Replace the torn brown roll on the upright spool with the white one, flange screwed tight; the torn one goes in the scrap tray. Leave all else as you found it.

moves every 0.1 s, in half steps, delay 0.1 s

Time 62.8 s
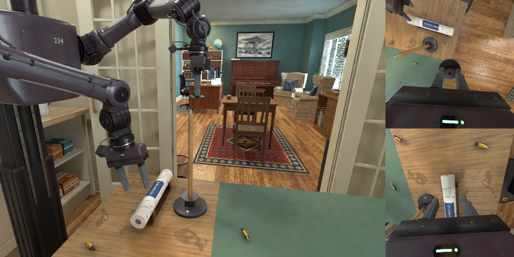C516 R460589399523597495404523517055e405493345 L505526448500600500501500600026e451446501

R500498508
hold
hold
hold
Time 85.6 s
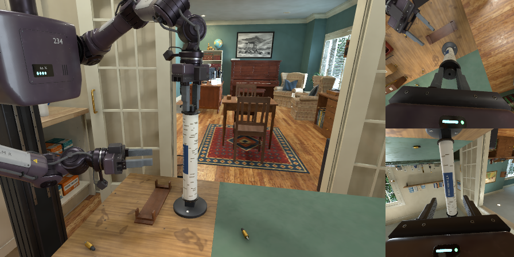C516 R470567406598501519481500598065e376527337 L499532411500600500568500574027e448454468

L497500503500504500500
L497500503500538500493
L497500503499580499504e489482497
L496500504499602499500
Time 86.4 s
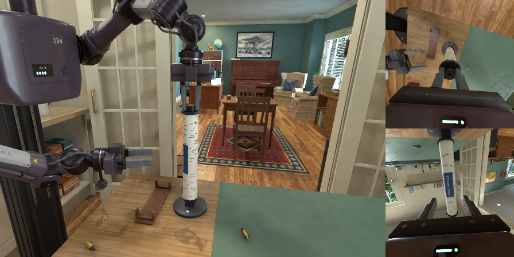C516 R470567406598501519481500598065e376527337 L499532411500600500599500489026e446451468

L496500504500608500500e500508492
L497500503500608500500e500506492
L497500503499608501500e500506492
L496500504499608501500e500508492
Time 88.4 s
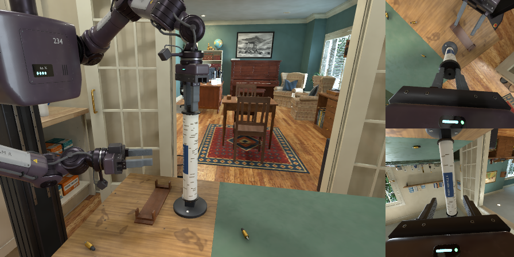C516 R470567406598501519481500598065e376527337 L500532411500600500449500586026e444448468

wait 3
L497500503500500500515
L497500503500500500511
hold
hold
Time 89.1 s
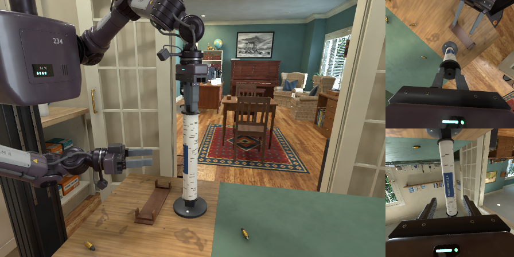C516 R470567406598501519481500598065e376527337 L499532411500600500451500587026e444448468

hold
hold
L499498504500484500500
L499498504500440500500
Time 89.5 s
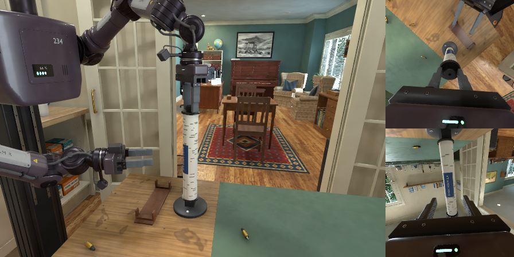C516 R470567406598501519481500598065e376527337 L499532411500600500449500586037e444448468

L497498503500404500500
L497498503500394500500
L496500504500392500500
L496500504500392500500
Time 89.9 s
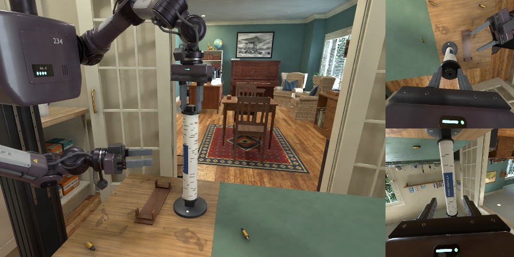C516 R470567406598501519481500598065e376527337 L499532411500600500402500522037e447453468

L497498506500392500500e504516490
L497498506500392500500e500508489
L496498504501392499500e499506490
L497498503501392499500e496504493
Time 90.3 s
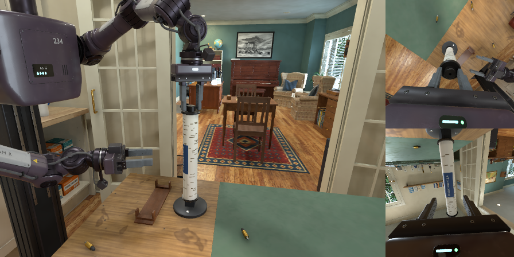C516 R470567406598501519481500598065e376527337 L500532411500600500413500451037e448454468

L497500503500392500500e497504494
L496500504500392500500e499506493
L496498504500392500500e501508493
L497498503500392500500e500508494
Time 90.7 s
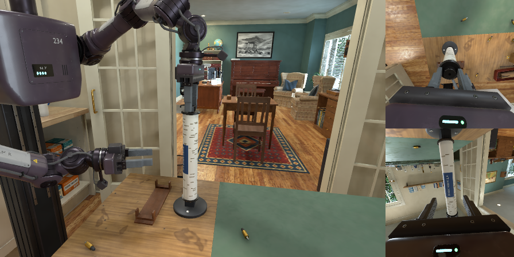C516 R470567406598501519481500598065e376527337 L499532411499600500478500402037e448454468

L499498504500392500500e499506493
L497498506501392499500e497504494
L496498504501392499500e497504492
L496500504500392500500e500508492
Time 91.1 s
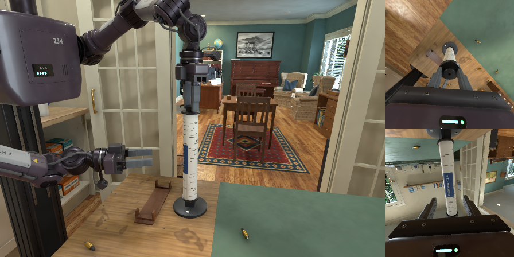C516 R470567406598501519481500598065e376527337 L500531411500600500558500418037e448454468

L497500503500392500500e500510492
L497500503500392500500e499506493
L496498504500392500500e499504493
L497498506500392500500e499504493
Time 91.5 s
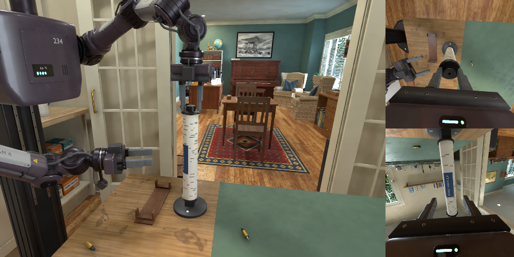C516 R470567406598501519481500598065e376527337 L499531411500600500600500498037e448454468

L499498504500392500500e497504492
L496498504500392500500e499506490
L496498504500408500500
L497500503500452500500
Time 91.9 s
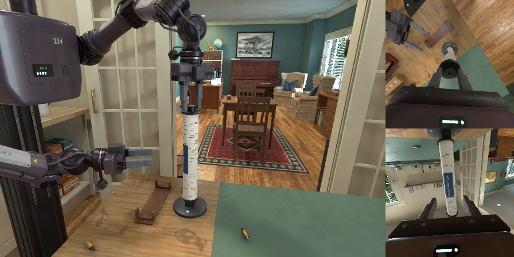C516 R470567406598501519481500598065e376527337 L499531411500600500577500564037e448454468

hold
L496500504
L496500504500500500500
hold
hold
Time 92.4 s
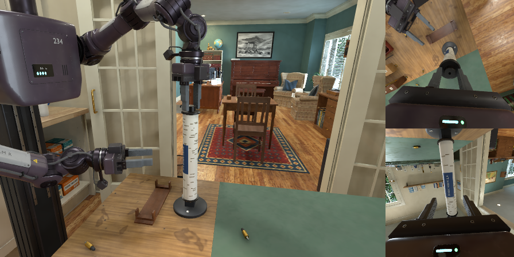C516 R470567406598501519481500598065e376527337 L500531411500600500567500574037e449455468

L497500506500500500485
hold
hold
L496498504
hold
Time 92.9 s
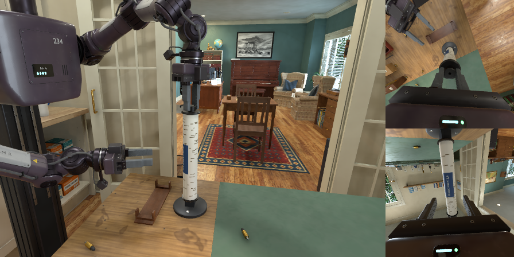C516 R470567406598501519481500598065e376527337 L500531411500600500567500574027e449455468

hold
L496498504500518500493e493494493
L496498504500560500500
L496498504499594499504
L497498503500606500500
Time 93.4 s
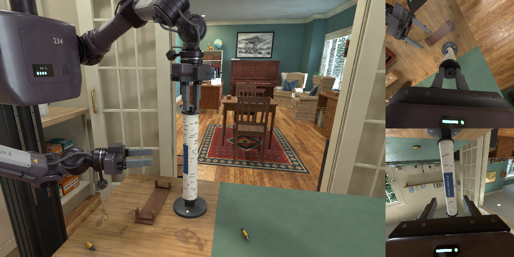C516 R470567406598501519481500598065e376527337 L500531411500600500582500558027e448453468

L499498504500608500500e493498490
L497498503500608500500e499504496
L497498503499608501500e500506494
L497498503499608501500e500506492
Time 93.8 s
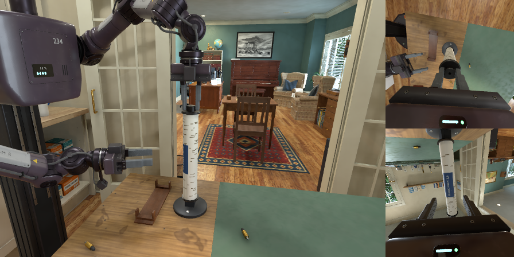C516 R470567406598501519481500598065e376527337 L500531411500600500598500479027e446451468

L496498504500608500500e500508492
L496498504500608500500e500508492
L496498504500608500500e500506492
L496498504500608500500e499506490
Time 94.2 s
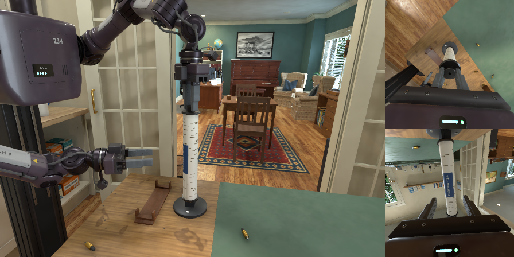C516 R470567406598501519481500598065e376527337 L499531411500600500549500413027e446451468

L497498506500608500500e499508490
L499498504499608501500e499508490
L499498504500608500500e499506487
L497500503500608500500e499506487
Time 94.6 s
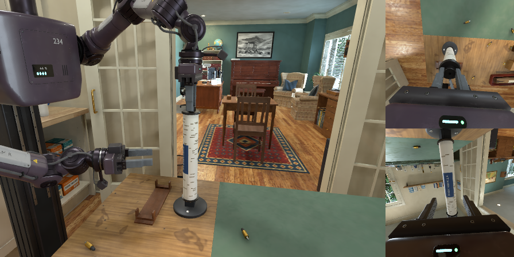C516 R470567406598501519481500598065e376527337 L500531411500600500469500405027e446451468

L496500504500608500500e500506489
L496500504500608500500e500506492
L497500506500608500500e500508492
L496500504500608500500e501510490
